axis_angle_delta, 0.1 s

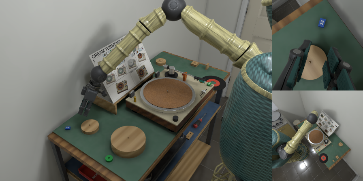R 889 97 133, 31 33 -89, 49 -86 -15, 34. Base. Camera 163 891 1042, 36 -71 -60, -89 -45 -1

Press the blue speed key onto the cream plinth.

position: 2.5 2.0 -1.4; rotation: -0.95 0.22 0.22 18.6
base: 0.0 0.0 0.0
